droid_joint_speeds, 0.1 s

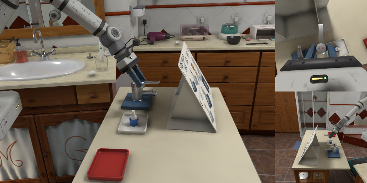R joints -6 34 98 -48 25 -106, 723 2 161, 50 -26 -82, -47 -88 0, 39. Torso joints 487. Camera 589 -966 533, 11 91 -39, 99 -14 -4

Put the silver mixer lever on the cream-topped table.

[0.32, 0.16, -0.03, -0.35, 0.00, 0.43, 0.74, 0.000]
